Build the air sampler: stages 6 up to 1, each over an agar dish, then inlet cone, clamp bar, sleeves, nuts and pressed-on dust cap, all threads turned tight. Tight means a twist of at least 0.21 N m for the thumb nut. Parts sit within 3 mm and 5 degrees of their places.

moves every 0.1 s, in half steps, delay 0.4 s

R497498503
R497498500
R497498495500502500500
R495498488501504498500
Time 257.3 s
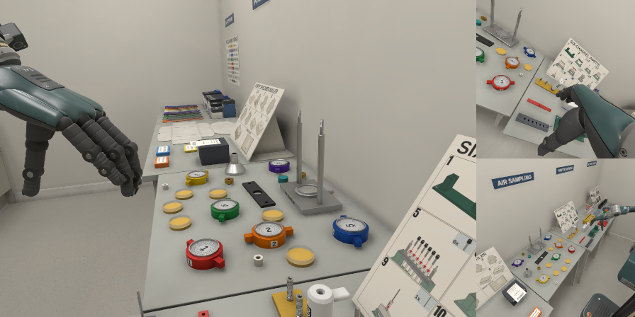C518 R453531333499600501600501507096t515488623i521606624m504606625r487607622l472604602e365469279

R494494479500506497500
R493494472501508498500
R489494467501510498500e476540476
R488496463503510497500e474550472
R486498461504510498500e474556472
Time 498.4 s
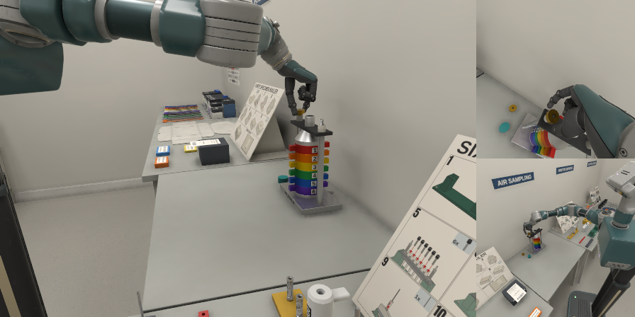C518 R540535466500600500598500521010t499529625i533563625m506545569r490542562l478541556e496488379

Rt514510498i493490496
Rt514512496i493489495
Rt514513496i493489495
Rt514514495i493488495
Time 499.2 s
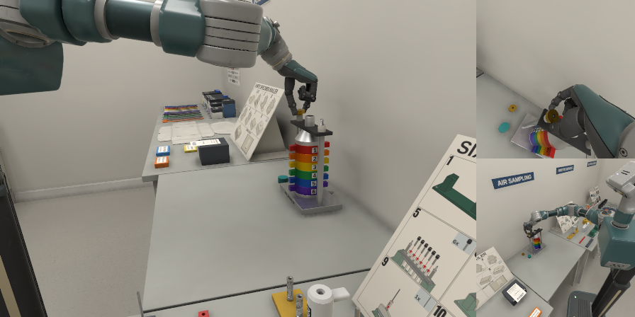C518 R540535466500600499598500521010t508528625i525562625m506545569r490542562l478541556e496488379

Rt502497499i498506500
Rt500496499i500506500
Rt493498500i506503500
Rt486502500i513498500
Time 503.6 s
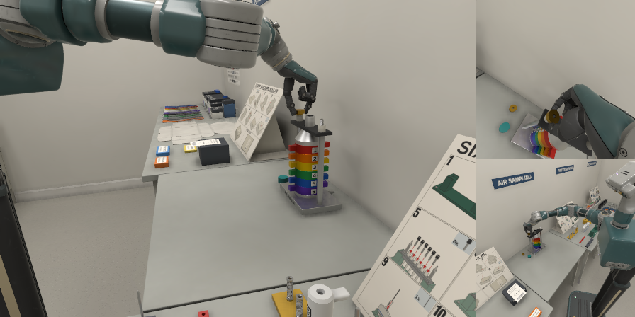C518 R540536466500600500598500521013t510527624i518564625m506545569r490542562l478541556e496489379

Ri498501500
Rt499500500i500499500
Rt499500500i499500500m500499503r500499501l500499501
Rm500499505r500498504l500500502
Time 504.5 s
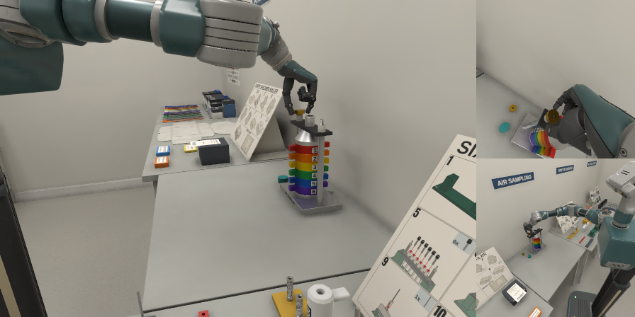C518 R540536466500600500598500521019t515523624i516570625m506544573r490541564l478540557e496489379

Rt501501500i500499500
Rt501508498i501492498m500500499r500500499l500501499
Rt501516496i502485496m500500497r500500497l500500497
Rt502520494i503482494l501500497
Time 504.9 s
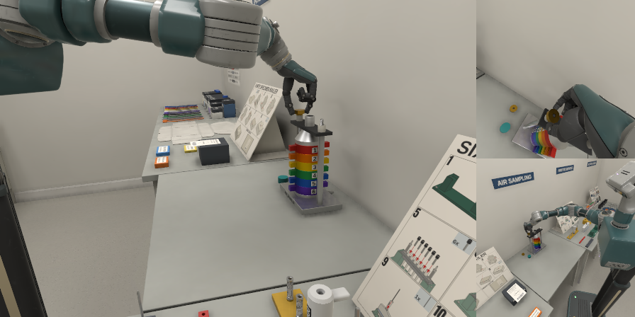C518 R540536466500600501598500521016t514525624i515568625m506544574r490540566l479539559e496489378

R497496500497500500500t502518495m500500497r500500497l501500497
Rt502518495i502482495m500500497r500500497l501501498
Rm500500497l500500498
Rm500500497r500500497l500500498
hold
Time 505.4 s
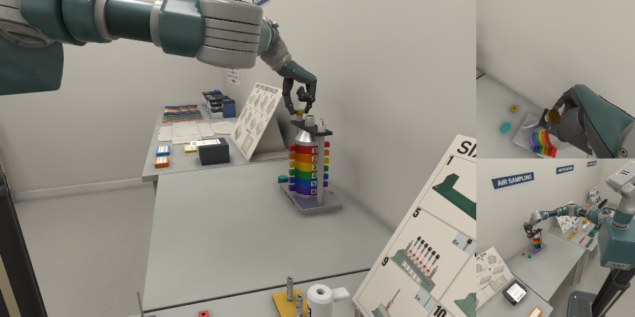C518 R539536466500600501598500521013t515528624i516567625m507544571r491540563l479539557e496489378

Rm500500497r499500497l500501498
hold
hold
Rm500501498r500501498l500501499
R497496497
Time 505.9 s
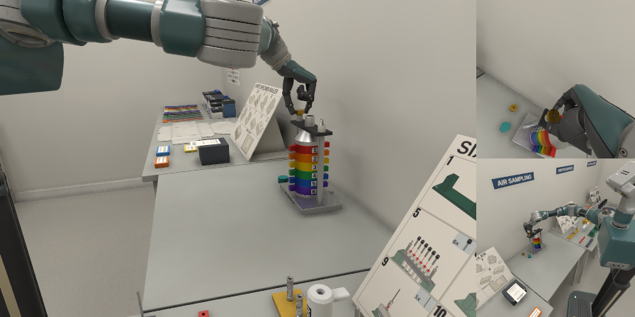C518 R540535466500600500598500521013t515527624i515567625m507544567r491540560l479539554e496489379

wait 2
R497496500t502519495
Rt500508498i501493498m500500501r500500501l500500501
Rt500496500i500505500m500500502r500499502l500499502
Rt498495500i502505500m500500503r500499503
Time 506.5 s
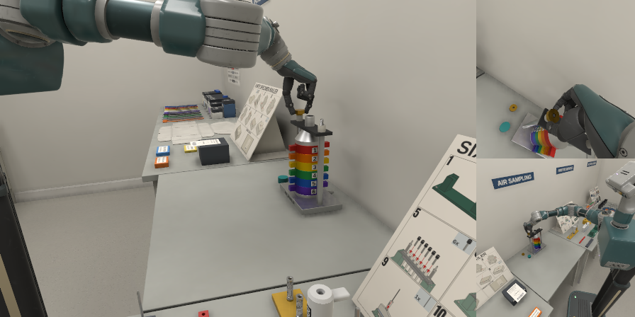C518 R540535466500600500598500521013t515527624i515567625m507545564r490541557l478541552e496489379

Rt492498500i508502500m500500503l501499502
Rt486503500i514497500m500500503r500500502l501500502
Rt484507500i515493500r500500502
Rt490509500i510492500m500500502
Rt500512500i501489499l500500501
Rt510516498i494485496r500500501l500500501
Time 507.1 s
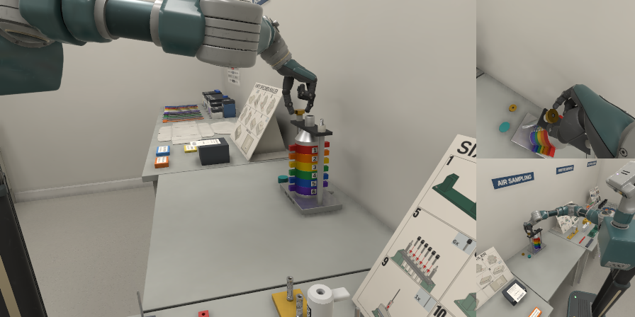C518 R540535466500600500598500520019t510524624i520571625m507545567r490540560l478540554e496488379

Rt514517497i491483494m500500501
Rt514510499i492487496r500500501l500500501
Rt514509498i492488495
Rt515510498r500500501
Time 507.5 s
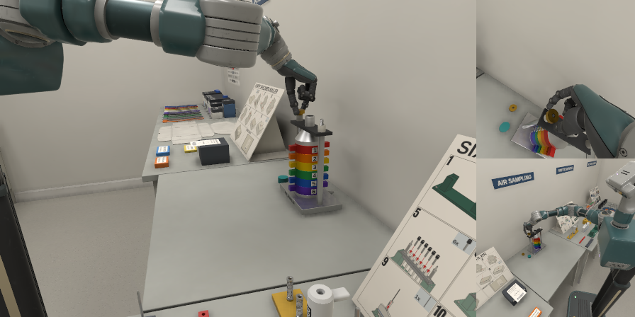C518 R540535466500600500598500520003t499534624i531560625m507545569r490540561l479540555e496488379

Rt516511497i493487494
Rt517512496i493487494
Rt517513495i493486494m500500501
Rt517514495i493485494
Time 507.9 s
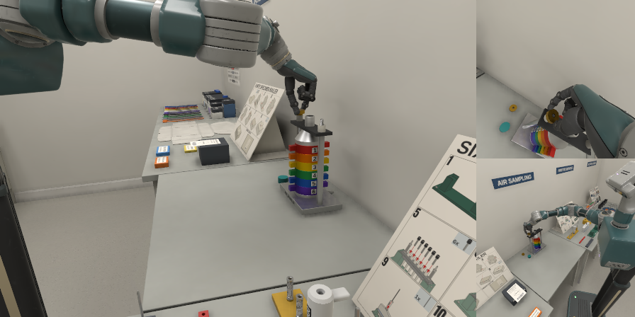C518 R540535466500600500598500521003t501534624i528561625m507545570r490540562l478540556e496488379

Rt517516495
Ri497484494
Rt510497501i496503500
Rt507494500i498506500
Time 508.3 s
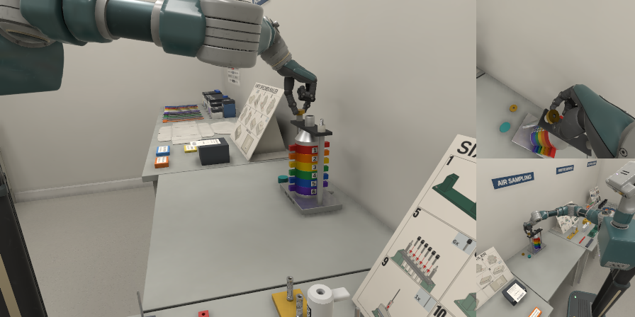C518 R540535466500600500598500521008t503531623i522564625m507545570r490540563l478540557e496488379

Rt504493500i500506500
Rt497496500i505503500
Rt489501500i512499500
Rt484506500i515494500
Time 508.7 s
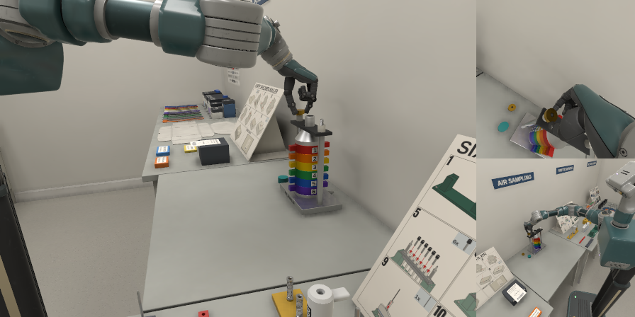C518 R540535465500600500598500521012t511528624i515566625m507545571r490540563l478540557e496488378

Rt486509500i513493500
Rt496511500i505491499
Rt506514499i496487497
Rt513517498i491483495
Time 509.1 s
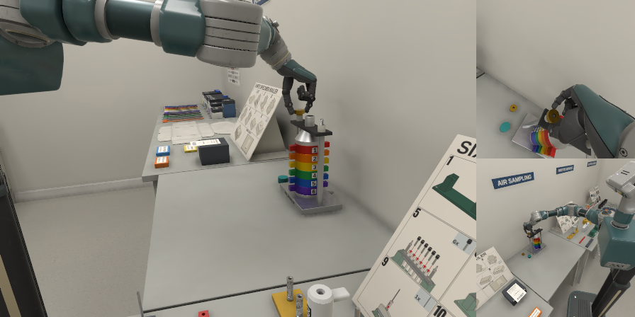C518 R540535466500600500598500521018t507524624i523570625m507545571r490540563l478540557e496488379

Rt515511499i492486496
Rt515510499i493487496
Rt515510498i493487495
Rt515511497i492487494
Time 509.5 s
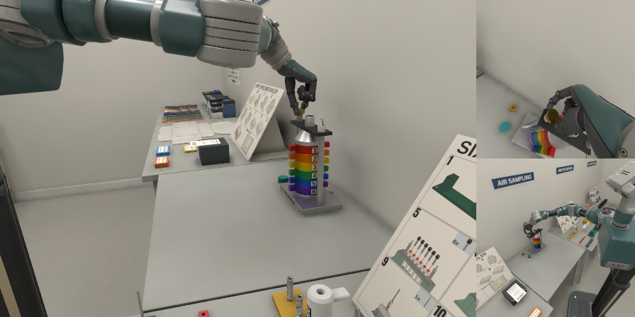C518 R540535466500600500598500520003t499535624i530560624m507545571r490540563l478540557e496488379

Rt515513496
Rt515514495i493486494
Rt516515495i494485494
hold
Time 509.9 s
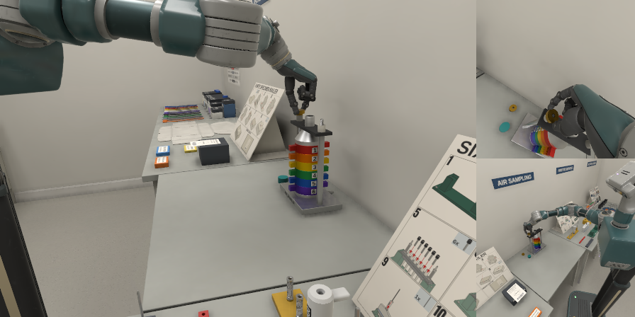C518 R540535466500600500598500521005t502533624i528561625m507545571r490540563l478540557e496488379

Rt516517494i497484494
Rt510497501i495502500
Rt510495501i496505500
Rt506493500i498506500
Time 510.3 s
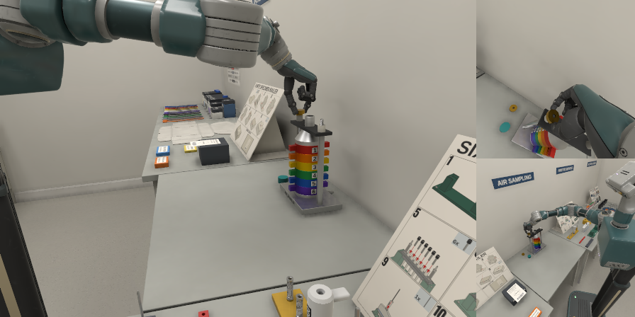C518 R540535466500600500598500521009t504530623i520564625m507545571r490540563l478540557e496488379

Rt500496500i503504500
Rt491499500i509500500
Rt485504500i514496500
Rt485508500i515493500
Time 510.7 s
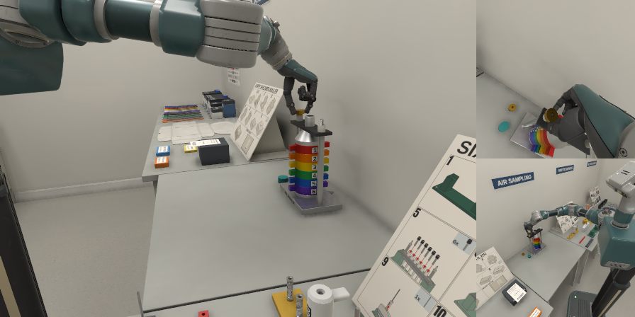C518 R540535465500600500598500521015t513526624i515568625m507545571r490540563l478540557e496488378

Rt492510500i509492500
Rt502513499i499488498
Rt511516498i492484495
Rt514516497i491483494
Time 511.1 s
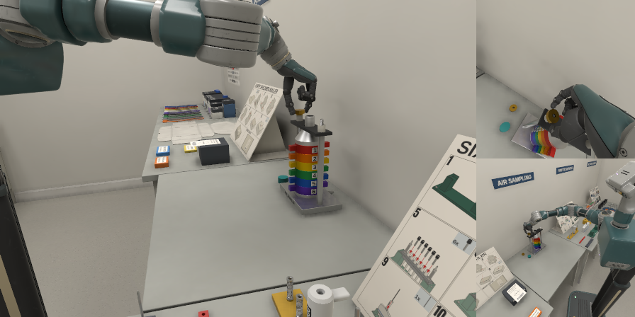C518 R540535466500600500598500521016t503525624i526568625m507545571r490540563l478540557e496488379

Rt515510499i493487495
Ri493487495
Rt515510498i492487495
Rt516511497i492487494
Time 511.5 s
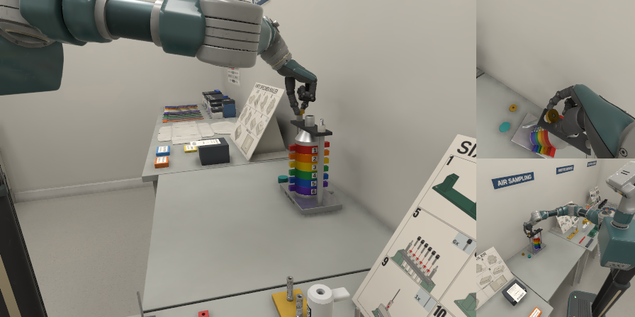C518 R540535466500600500598500520002t499535624i530560625m507545571r490540563l478540557e496488379

Rt517512496i493486494
Rt517514495i494486494
Ri495485494
Rt515516494i495484494
hold
